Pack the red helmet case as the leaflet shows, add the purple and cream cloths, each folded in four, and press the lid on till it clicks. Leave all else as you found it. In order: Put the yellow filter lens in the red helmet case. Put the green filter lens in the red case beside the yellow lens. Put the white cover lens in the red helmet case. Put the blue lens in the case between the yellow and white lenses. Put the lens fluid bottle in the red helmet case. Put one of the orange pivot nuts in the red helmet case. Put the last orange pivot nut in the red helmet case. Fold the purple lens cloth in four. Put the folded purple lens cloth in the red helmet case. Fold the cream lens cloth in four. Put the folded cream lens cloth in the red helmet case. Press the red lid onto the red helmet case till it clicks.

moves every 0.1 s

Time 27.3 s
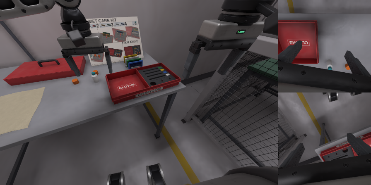C545 R548541309500600500402500483110e606483266 L457552328500600500401500483110e403507280 E490545

hold
R500497500 L500497500
R500490500e500491500 L500490500e500491500
R500482500e500482500 L500482500e500482500
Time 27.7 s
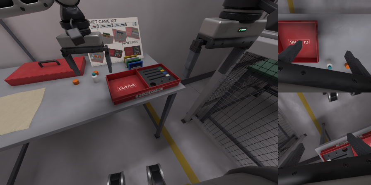C545 R548540309500600500402500483110e606485266 L457551328500600500401500483110e403508280 E490545

R500478500e500478500 L500477500e500478500
R500477500e500478500 L500477500e500478500
R500479500e500479500 L500479500e500478500
R500485500e500481501 L500485500e499481500
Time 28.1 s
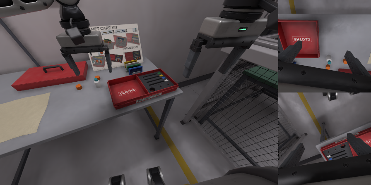C545 R548540309500600500402500483110e606484266 L457551328500600500401500483110e403508280 E490545

R500493500e500489501 L500493500
hold
hold
hold
hold
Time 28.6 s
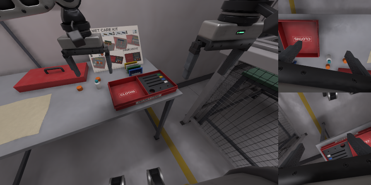C545 R548541309500600500402500483110e606483266 L457552328500600500401500483110e403507280 E490545

B500500501
B497500510
B493500526
B488500542
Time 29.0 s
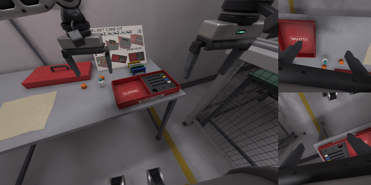C545 R548541309500600500402500483110e606483265 L457552327500600500401500483110e404507282 E490545

L498499499 B486499552
R499500500 B485499553
L500500500 B488499545
B492500529
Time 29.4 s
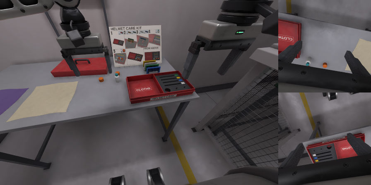C545 R548541310500600500402500483110e606483266 L456552328500600500401500483110e404507282 E490545

B499500513
R501500500 L502500501 B511500513
B526500527
R499501503 L499502502 B540502544
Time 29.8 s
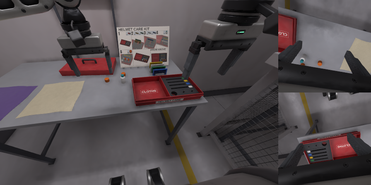C545 R548541309500600501402500482110e607483262 L457552328500600500401500483110e404507280 E490545

L497502502 B550503556
B556503563
B555503563
L500500500 B550503557
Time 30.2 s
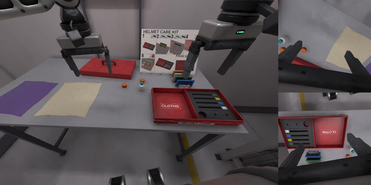C545 R548541309500600500402500483110e607483261 L456552327500600500401500483110e405507279 E490545

B540502546
B526501531
B511500514
R502499497 L502498498
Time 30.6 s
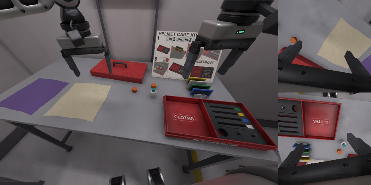C545 R548541309500600500402500483110e606483266 L456552327500600500401500483110e403507280 E490545

hold
L501500500
hold
hold
hold
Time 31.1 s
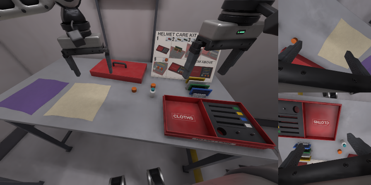C545 R548541309500600500402500483110e606483266 L457552328500600500401500483110e403507280 E490545

E493500
E472499
E446499
E430498
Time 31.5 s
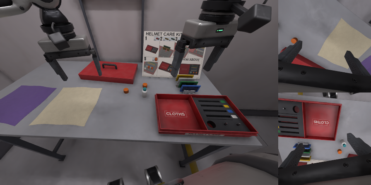C545 R537541315500600500405500469110e600483280 L443552321500600500405500469110e397507266 E482545

E435499
hold
hold
hold
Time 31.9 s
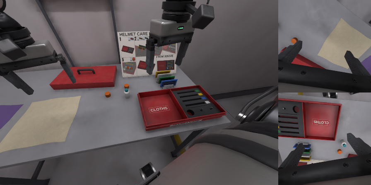C545 R521541321500600500412500452110e589484298 L428552309500600500412500453110e392507247 E472545

hold
hold
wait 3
R501499502500501500500
R504498506501504501500
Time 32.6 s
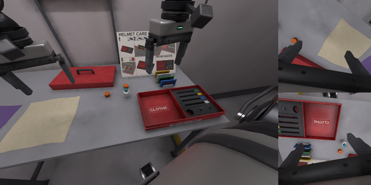C545 R521541321500600500412500453110e589484298 L428552309500600500412500452110e392507246 E472545

R507496511502507503500
R511494516502510504500
R514492520502514505500e514507492
R519491524502517506500e516509490
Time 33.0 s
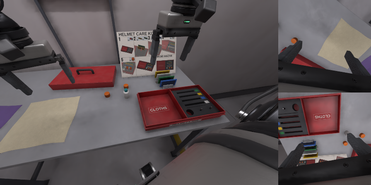C545 R526538329493600504405495470110e594487296 L428552308500600500412500452110e392507246 E472545

R523491527502519508500e519514491
R528493529502522509500e521519491
R533496531501524509500e521522492
R536500531499525510500e521526493
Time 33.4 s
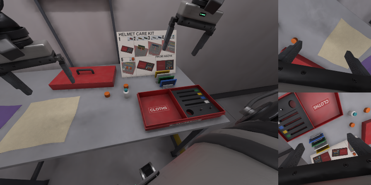C545 R539536342481598510402481504110e603495292 L428552309500600500412500452110e392507246 E472545

R537505531498526511500e519529495
R538511530497527511500
R537517528494527510500
R534524527492526510500
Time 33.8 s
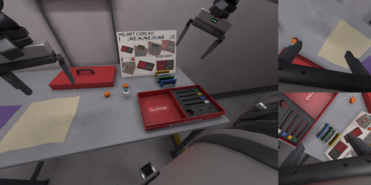C545 R556541355469594513416467544110e611509291 L428552308500600500412500452110e392507246 E472545

R528531526491524509500e506538508
R520536525490522508500e501540514
R513540523488521507500e497537517
R504542522488519505500e491534519
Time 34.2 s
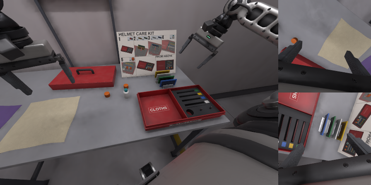C545 R563557366461592509440468574110e611526296 L428552308500600500412500452110e392507246 E472545

R496541521488516502500e486530523 Le500500500
R489539519487514500500e482525525
R482535520488513498500e477520528
R479532518490511495500e476514526
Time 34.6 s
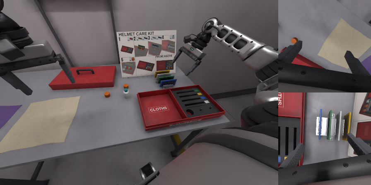C545 R558574375463593499457484589110e603538307 L428552308500600500412500452110e392507246 E472545

R479524517492509493500e474507526
R478518516493508492500e472502526
R479512516495507491500e472500523
R481507515498506490500e474497520
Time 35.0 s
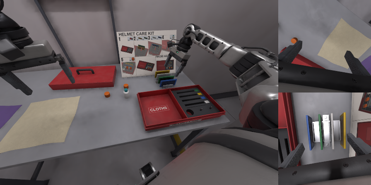C545 R548581382474596494467497594110e591539318 L428552308500600500412500452110e392507246 E472545

R484501515499506489500e475491517
R487497514500506489500e477489514
R489494513502506490500e480490512
R492493512502505491500e481489511
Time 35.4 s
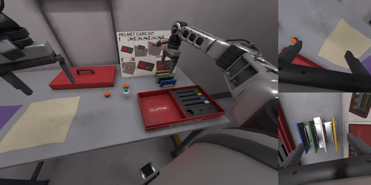C545 R543580388490599496476501597110e581535325 L428552309500600500412500452110e392507246 E472545

R494492511502504492500e484490507
R496492509503503493500e488491506
R497493506502503495500e492493504
R498495504502502497500e494495502
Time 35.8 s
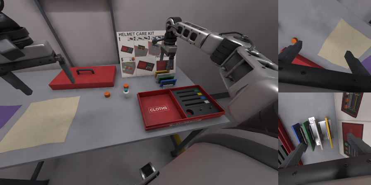C545 R541577391499600499481500598110e575531328 L428552308500600500412500452110e392507246 E472545

R499497503501501498500
R500499501
hold
hold
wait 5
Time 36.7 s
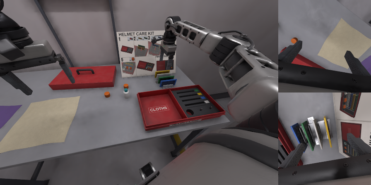C545 R541576392500600500481500598110e574531328 L428552309500600500412500452110e392507246 E472545

R501506501500500500460
R501512503500500500460
R501514504500500500460
R501513503500499500460
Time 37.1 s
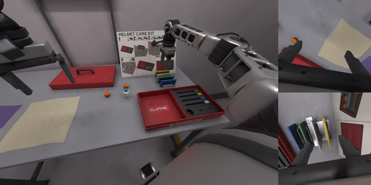C545 R541580393500600500482500598066e573532329 L428552308500600500412500452110e392507246 E472545

R501513503500499500460
R500513504500500500488
R500515503
R500517502
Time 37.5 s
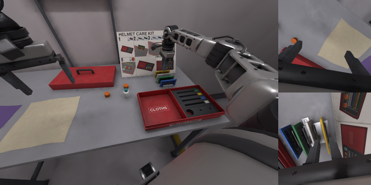C545 R542586394500600500481500598024e572534329 L428552309500600500412500452110e392507246 E472545

R500519501
R500520501
R501513501
hold
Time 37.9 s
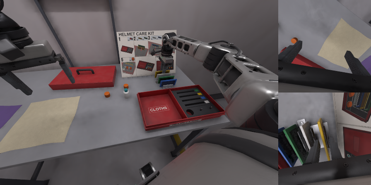C545 R542594395500600500481500598024e571537329 L428552308500600500412500452110e392507246 E472545

hold
R500499500500500500476
R500500500
hold
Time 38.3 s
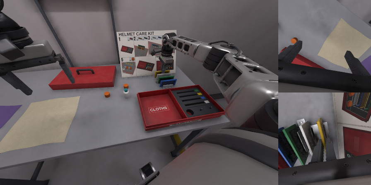C545 R542594395500600500481500598005e571537329 L428552309500600500412500452110e392507246 E472545

hold
hold
hold
R500484500 L499503493500508500494
R500467499 L498506487500516500487
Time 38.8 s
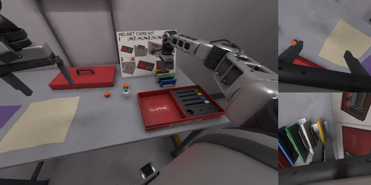C545 R542589395500600500481500598005e571536329 L427553306500600500408500460097e391508245 E472545

R500461498 L497506484500518500500
R503465494 L497507484500518500494
R511479479500500499500 L497507484500519500500
R519492463500500498500 L498507484500519500494
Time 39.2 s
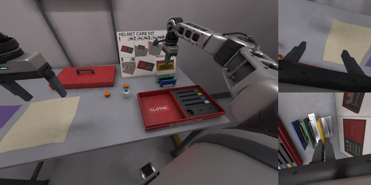C545 R545577388502600501481500598005e577531327 L426556299500600500401500488085e387511240 E472545

R525499454500500497500 L498506484500518500500
R526500451500500497500 L498507484500518500493e493503488
R525500450500500497500 L497507484499518500500e494501488
R525501450500500497500 L497506484499518500494e493504487
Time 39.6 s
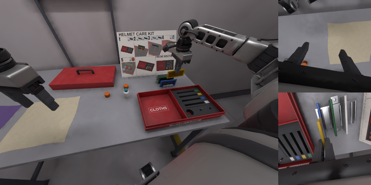C545 R556577367506600502481499598005e598532314 L425559292500600500401500516072e384513235 E472545

R525501450499500497500 L498506485500519500500
R525501451499500497500 L498507485500519500493
R524502454500500497500 L497507485500518500500
R521505459500500498500 L497507484500518500494
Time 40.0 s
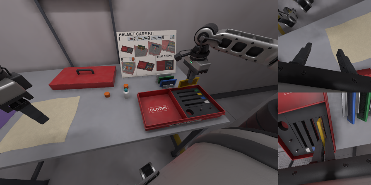C545 R567577346511599503481499598005e611530297 L424562286500600500410500543059e381516229 E472545

R513516473 L497507484500518500500
R506525488 L497507485500518500494
R502518497 L497507485500518500500
R500506499500500499500 L498507485499518500493
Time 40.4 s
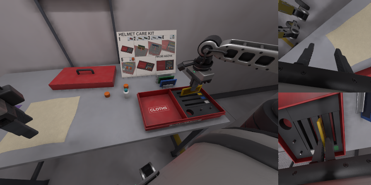C545 R570585341511599502481500598005e615529289 L423565278500600500425500567046e378519223 E472545

L498506484500518500500
L497506484500518500494
L497507484500518500500e498501485
L498506486500517500500e498501486
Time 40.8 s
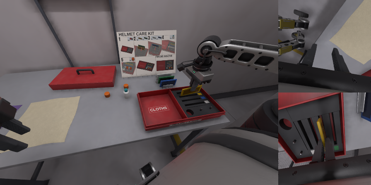C545 R569585341512599502481500598005e615529290 L422568272500600500447500585040e377521216 E472545

L499504491500511500500
hold
L500500500
hold
R500501500
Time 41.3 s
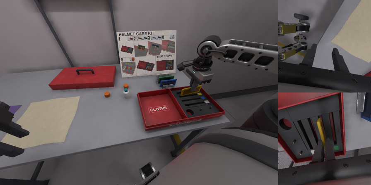C545 R569585341512599502481500598005e615529290 L421569270500600500452500588040e376521214 E472545

R500504500
R501508500
R501508500500501500500
R500506500
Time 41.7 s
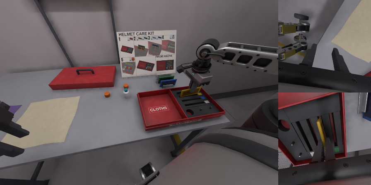C545 R570588341512599502482500598005e615529290 L421569270500600500452500588040e376521214 E472545

R498505499
R496505499500500501500
R498506500499500503500
R501507500499500506500
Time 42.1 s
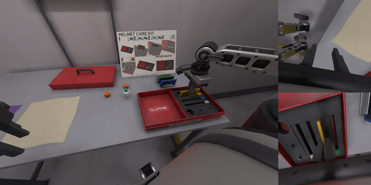C545 R569590341509600501482500598005e615530290 L421569270500600500452500588040e376521214 E472545

R502511500499500508500
R503513500499500508513
R502509501499500505500
hold
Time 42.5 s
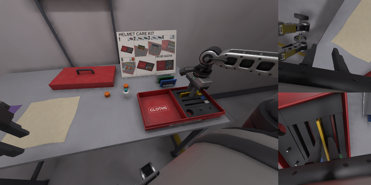C545 R570595341499600500482500598018e616529287 L421569270500600500452500588040e376521214 E472545

hold
hold
hold
R499484501
R497470504
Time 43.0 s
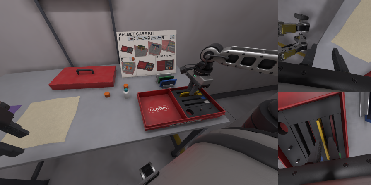C545 R569590342499600500482500598018e616529287 L421569270500600500452500588040e376521214 E472545

R489475515
R480487529500500500503
R474494538
R472497541
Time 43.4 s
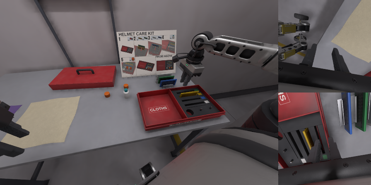C545 R560584355499600500482500598021e610531299 L421569270500600500452500588040e376521214 E472545

R472497542e469504541 Le500501500
R471497542500500500503e467500538
R471496542
R474497538
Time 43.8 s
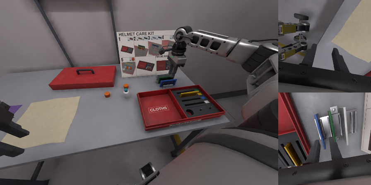C545 R548583373499600499482501598024e595532316 L421569270500600500452500588040e376522214 E472545

R484499524
R495500508
hold
hold
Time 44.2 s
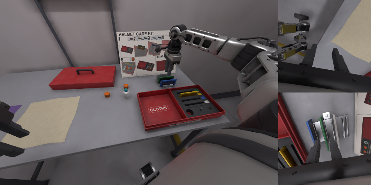C545 R545582377499600500482500598024e589533320 L421569270500600500452500588040e376522214 E472545

R500512500
R500523500
R501527500500499499500
R501524500
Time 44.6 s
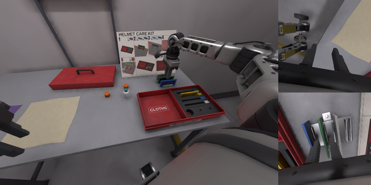C545 R545592377500600500481500598024e589535320 L421569270500600500452500588040e376522214 E472545

R500515500
hold
hold
R500499500500500500476
